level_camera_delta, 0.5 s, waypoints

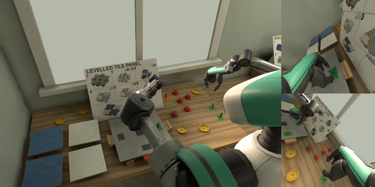R 357 580 831, -1 100 0, -72 -1 69, 14, tips 15 26 124, 15 67 125, 7 43 74, -10 40 66, -21 39 59. L -36 720 774, -7 100 0, 89 6 46, 15, tips 15 -26 124, 15 -68 125, 6 -44 74, -10 -40 66, -21 -39 59. Base. Camera 798, 0 60 80, 100 0 0

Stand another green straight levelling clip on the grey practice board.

R500500500t500500500i500500501m500500500r500500500l500500500 L499462499501500500501t500500500i500500500m500500500r500500500l500500500
